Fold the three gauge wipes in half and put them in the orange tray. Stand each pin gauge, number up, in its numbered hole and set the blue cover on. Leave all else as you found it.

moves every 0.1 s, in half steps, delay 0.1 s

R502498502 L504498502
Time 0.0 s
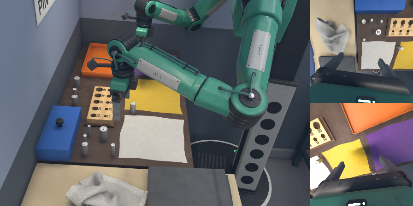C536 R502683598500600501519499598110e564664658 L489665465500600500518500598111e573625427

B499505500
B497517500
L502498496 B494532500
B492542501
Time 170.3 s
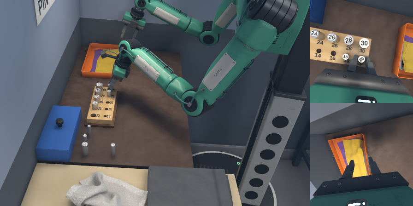C536 R482694651469595500595531500045e587673641 L470712560463593500500500600026e557675497

L502476498
L502470496
L499462486
L497462470
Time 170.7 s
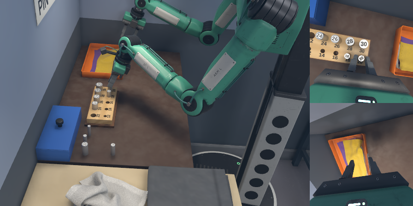C536 R482694651469595500595531500045e587673641 L470705559463593500500500600026e556674496

L495474453
L494490439500500500503
L491498427
L490498421
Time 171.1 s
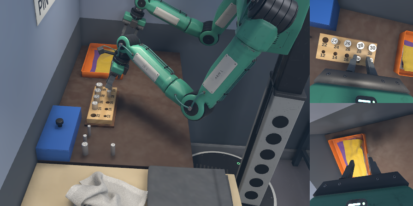C536 R482694651469595500595531500045e587673641 L468702547463593500500500600029e557675488

L491498417
L491500415500498500503
L489500412e504494438
L489500410500500502500
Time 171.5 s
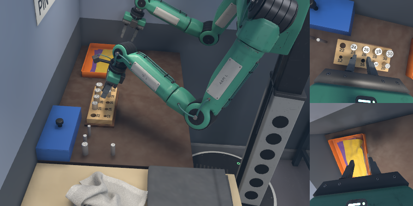C536 R482694651469595500595531500045e587673641 L465702529463593500499500600032e559675476

L489498408
L489498408500500500500
L487498408
L489500410500500500504
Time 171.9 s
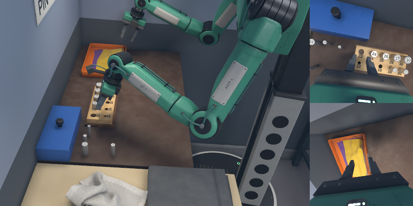C536 R482694651469595500595531500045e587673641 L463702509462593500500500600032e561673463

L489498410
L489498412
L489498414
L491500417
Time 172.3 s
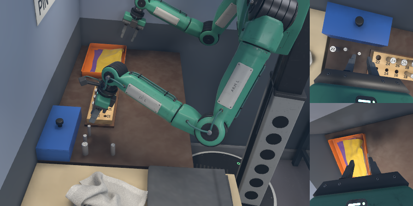C536 R482694651469595500595531500045e587673641 L460702492462593500500500600036e563671455

L492498423
L493498429500500500503
L494500441
L495506453
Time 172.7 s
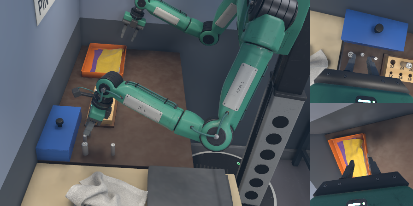C536 R482694650469595500595531500045e587673641 L458703474463593500500499600039e565667444

L496514465
L497520474
L500518482
L501510490
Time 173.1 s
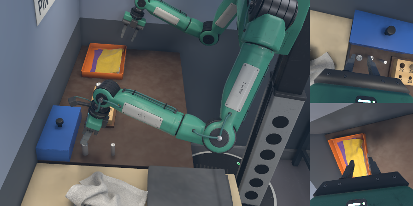C536 R482694650469595500595531500045e587673641 L457707468463593500500499600039e566666442

hold
hold
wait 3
L504498502
hold
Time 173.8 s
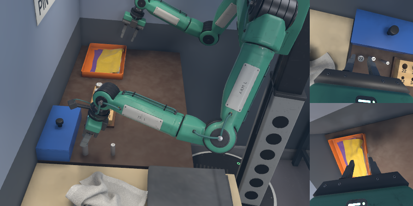C536 R482694650469595500595531500045e587673641 L457707468463593500500500600039e567666442

hold
hold
L502502502
L502506502
L502510500
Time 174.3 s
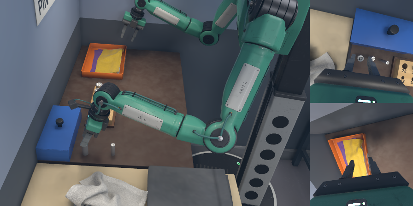C536 R482694650469595500595531500045e587673641 L457708468463593500500500600039e567666442

L502514500
L502516500
L502516500
L502516500
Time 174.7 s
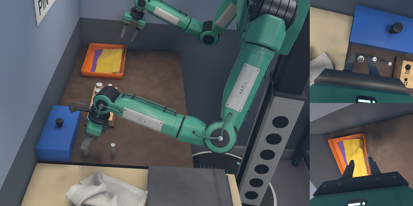C536 R482694650469595500595531500045e587673641 L457711468463593500500500600039e567667443

L502516502
L500512502
L502508500
hold
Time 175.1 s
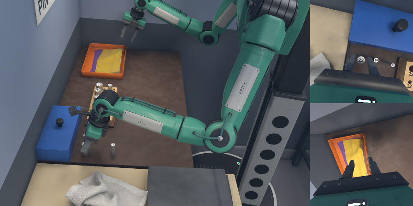C536 R482694650469595500595531500045e587673641 L457715468463593500500500600039e567667444

L502498500
L500496500500500500473
hold
hold
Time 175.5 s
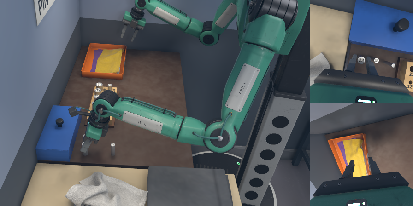C536 R482694650469595500595531500045e587673641 L457715468463593500500500600022e567667444

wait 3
L502496500
L502492500
L502486500
L504482502498502502500
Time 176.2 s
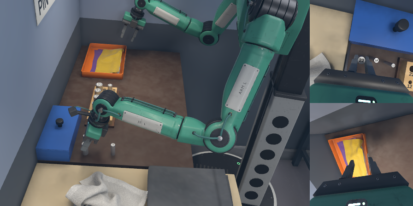C536 R482694650469595500595531500045e587673641 L457714468463593500500500600022e567667444

L504476502
L504470500
L502460502
L502456504
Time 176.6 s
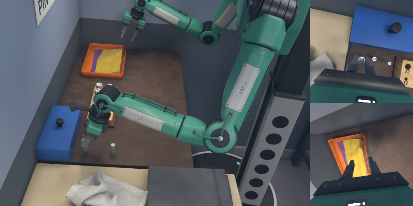C536 R482694650469595500595531500045e587673641 L457708468462593500500501600022e567666442

L501452510
L502452516
L504466522
L503482526
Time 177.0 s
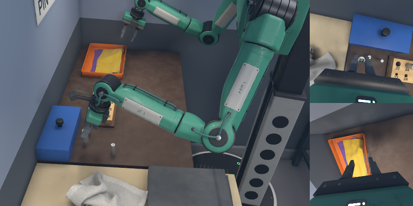C536 R482694650469595500595531500045e587673641 L457700471462593500500501600022e565666442

L502492534
L502496540
L503498551
L502496557
